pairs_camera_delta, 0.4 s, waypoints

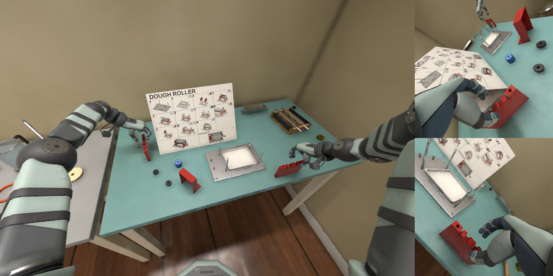R 367 93 627, 0 70 71, -27 -69 68, 37, tips 12 15 105, 20 64 105, 5 64 105, -8 34 55. L -306 2 715, 0 70 71, -94 25 -24, 37, tips 13 -15 104, 20 -64 105, 5 -64 105, -8 -34 56. Base. Camera 1480, 0 -70 -72

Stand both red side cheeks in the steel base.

R: position x=-1 y=+4 z=+4 rotation rx=+0.0 ry=+0.0 rz=-0.1 thumb thumb_x=+1 thumb_y=+1 thumb_z=+0 index index_x=+0 index_y=+0 index_z=+0 middle middle_x=+0 middle_y=-1 middle_z=+0 ring ring_x=+1 ring_y=+0 ring_z=+0 | L: position x=-1 y=+4 z=+4 grip=+1 thumb thumb_x=+0 thumb_y=-1 thumb_z=+0 index index_x=+0 index_y=+1 index_z=+0 middle middle_x=+0 middle_y=+1 middle_z=+0 ring ring_x=+0 ring_y=+1 ring_z=+0 | base forward=+0 left=+0 turn_left=+0.0
